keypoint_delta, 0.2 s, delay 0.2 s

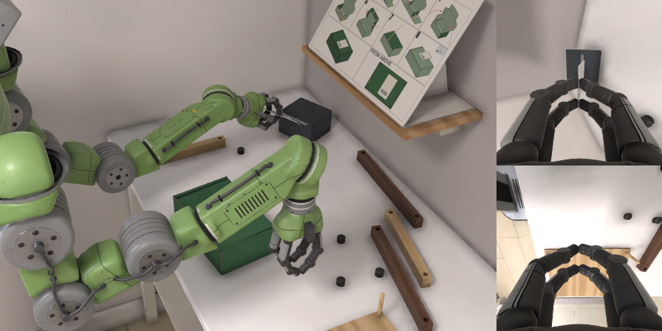R 94 945 956, 0 100 0, 91 0 43, 0, tips 18 -7 145, 18 6 146, -18 5 146, -18 -8 146. L 67 986 1589, 57 51 65, -34 86 -38, 0, tips 19 5 145, 18 -7 146, -18 -6 146, -18 5 145. Base. Camera 1125, 0 59 81, 100 0 0

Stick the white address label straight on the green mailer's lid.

R499499499t500499501i500502501m500502501r500500501 L472467467490517491495512497t500489495i500518490m500519490r500483491
